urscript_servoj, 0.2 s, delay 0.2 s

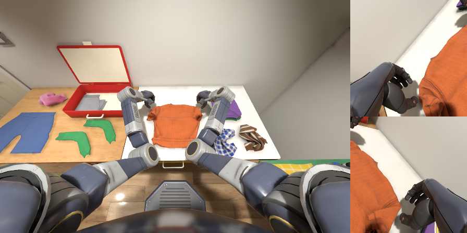R joints -29 44 58 73 -3 -71 -52, 628 -169 841, 9 5 -99, 92 38 10, 32, tips 15 23 125, 21 70 125, 4 70 125, -12 70 122, -27 72 109. L joints -24 40 45 72 2 -69 -44, 631 164 838, 9 -5 -99, -92 37 -10, 31, tips 15 -24 124, 21 -70 125, 4 -70 125, -12 -71 122, -28 -72 109. Torso joints 579. Base. Head 0 54. Camera 107 0 1430, 58 0 -82, 0 -100 0
servoj([-0.5048, 0.7754, 1.0130, 1.2733, -0.0605, -1.2350, -0.9058]) # right
rq_move(171) # right
set_thumb([0.015, 0.023, 0.125]) # right
set_index([0.021, 0.070, 0.125]) # right
set_middle([0.004, 0.070, 0.125]) # right
set_ring([-0.012, 0.070, 0.122]) # right
set_little([-0.027, 0.072, 0.109]) # right
servoj([-0.4152, 0.6926, 0.7899, 1.2564, 0.0363, -1.2078, -0.7674]) # left
rq_move(172) # left
set_thumb([0.015, -0.024, 0.124]) # left
set_index([0.021, -0.070, 0.125]) # left
set_middle([0.004, -0.070, 0.125]) # left
set_ring([-0.012, -0.071, 0.122]) # left
set_little([-0.028, -0.072, 0.109]) # left
set_torso([0.579])
set_base([0.000, 0.000, 0.0000])
set_head([0.0011, 0.9500])

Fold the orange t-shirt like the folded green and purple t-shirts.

servoj([-0.5783, 0.8113, 0.9942, 1.1620, -0.3043, -1.0859, -0.5860]) # right
rq_move(170) # right
set_thumb([0.015, 0.023, 0.124]) # right
set_index([0.021, 0.070, 0.126]) # right
servoj([-0.5111, 0.7352, 0.7643, 1.1549, -0.2261, -1.1033, -0.4280]) # left
set_index([0.020, -0.071, 0.125]) # left
set_middle([0.004, -0.069, 0.125]) # left
set_head([0.0029, 0.9497])
